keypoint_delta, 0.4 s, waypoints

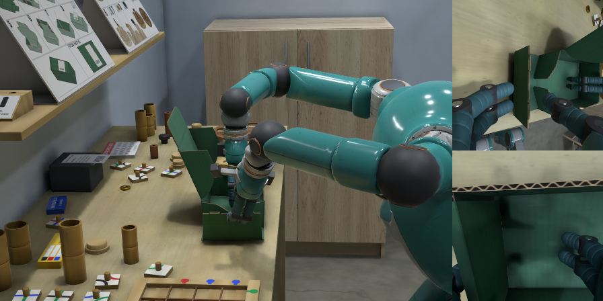R 11 615 1656, 0 100 4, -3 4 -100, 77, tips 0 -49 146, 12 47 146, -12 44 146. L 7 533 1370, -26 76 60, 6 -60 80, 32, tips 0 25 145, 12 -24 147, -12 -24 147. Base. Camera 635, -1 29 96, 100 3 0

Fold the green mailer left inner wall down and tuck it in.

R499507498502497500502501509t500503500i500500501m500502501 L485497510557498518486504496t500511500i500489500m500489500
